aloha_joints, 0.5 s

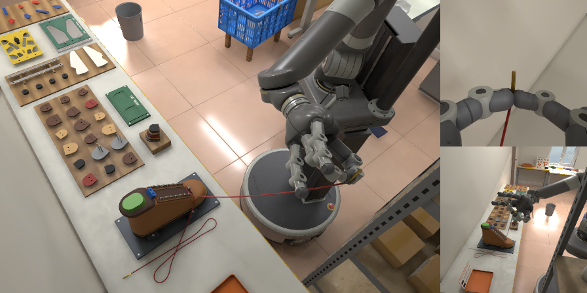R joints -70 13 -37 108 -40 -87 144, 401 560 646, -13 99 9, 86 6 50, 0, tips 0 -12 157, 30 101 174, 0 8 159, -30 101 173. Torso joints 865. Base. Camera 701 771 1128, -16 -55 -82, -98 21 5
[-1.227, 0.224, -0.652, 1.888, -0.700, -1.522, 2.505, 0.00, 0.000, -0.012, 0.157, 0.030, 0.101, 0.174, 0.000, 0.008, 0.159, -0.030, 0.101, 0.173, 0.865, 0.000, 0.000, 0.000]

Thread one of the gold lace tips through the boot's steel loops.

[-1.270, 0.178, -0.596, 1.820, -0.652, -1.376, 2.578, 0.00, 0.000, -0.010, 0.156, 0.030, 0.100, 0.174, 0.000, 0.005, 0.157, -0.030, 0.102, 0.173, 0.865, 0.000, 0.000, 0.000]
